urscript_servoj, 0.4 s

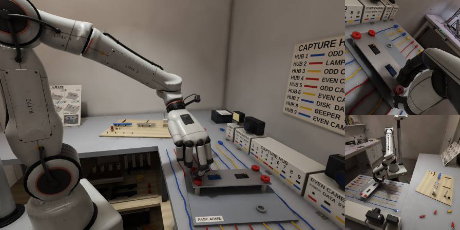R joints 14 -9 126 -65 85 89, 390 -228 64, 2 -2 -100, -37 -93 1, 33, tips 20 39 176, 34 95 177, 9 91 177, -14 57 88, -31 57 78. Torso joints 333. Base. Camera -17 -500 380, 71 65 -27, 67 -74 0
servoj([0.2515, -0.1525, 2.2052, -1.1278, 1.4893, 1.5589])
rq_move(194)
set_thumb([0.020, 0.039, 0.176])
set_index([0.034, 0.095, 0.177])
set_middle([0.009, 0.091, 0.177])
set_ring([-0.014, 0.057, 0.088])
set_little([-0.031, 0.057, 0.078])
set_torso([0.333])
set_base([0.000, 0.000, 0.0000])

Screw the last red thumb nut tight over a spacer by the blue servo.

servoj([0.2806, -0.2982, 2.3420, -1.1023, 1.2022, 1.3572])
rq_move(197)
set_thumb([0.021, 0.040, 0.177])
set_index([0.033, 0.092, 0.178])
set_middle([0.009, 0.093, 0.178])
set_ring([-0.014, 0.057, 0.093])
set_little([-0.029, 0.055, 0.085])
set_base([0.000, 0.000, 0.0001])
